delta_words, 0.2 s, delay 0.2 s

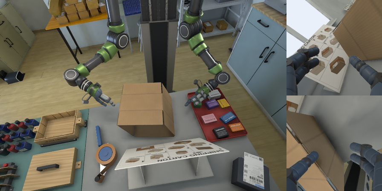R -272 670 472, 46 88 -14, -75 47 47, 59, tips 0 -39 145, 12 37 147, -12 38 146. L 196 699 461, -74 -5 -68, -39 85 36, 56, tips 0 37 146, 12 -36 147, -12 -36 147. Base. Camera 1611, -8 79 61, 99 11 0

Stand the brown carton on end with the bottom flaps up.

R left 11 down 39 away 20 tipaway 3 cw 15 tipright 9 open 1t500500500i500500500m500500500 L left 60 up 1 away 1 tipnear 41 cw 14 tipright 14 open 1t500500500i500500500m500500500 B500500500
